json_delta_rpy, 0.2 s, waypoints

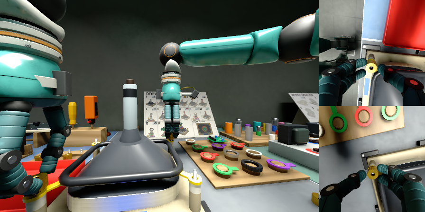R 510 -88 105, 0 0 -100, -99 16 0, 20, tips 0 -19 145, 12 18 146, -12 18 147. L 339 134 105, 1 0 -100, 100 6 1, 20, tips 0 19 145, 12 -18 146, -12 -18 146. Base. Head -7 2. Camera 183 -11 197, 99 -12 -4, -12 -99 0

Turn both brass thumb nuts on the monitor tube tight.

{"right": {"position": {"x": 0.1, "y": 1.3, "z": -0.4}, "rotation": {"roll": 0.0, "pitch": 0.0, "yaw": 29.0}, "thumb": {"thumb_x": 0.0, "thumb_y": 0.7, "thumb_z": -0.1}, "index": {"index_x": 0.0, "index_y": -0.2, "index_z": 0.0}, "middle": {"middle_x": 0.0, "middle_y": -0.2, "middle_z": -0.1}}, "left": {"position": {"x": 0.3, "y": 0.9, "z": -0.9}, "rotation": {"roll": -0.4, "pitch": 0.2, "yaw": 28.5}, "thumb": {"thumb_x": 0.0, "thumb_y": 0.1, "thumb_z": 0.0}, "index": {"index_x": 0.0, "index_y": 0.1, "index_z": -0.1}, "middle": {"middle_x": 0.0, "middle_y": -0.1, "middle_z": -0.1}}, "base": {"forward": 0.0, "left": -0.2, "turn_left": 0.0}, "head": {"pan": 0.1, "tilt": 0.1}}
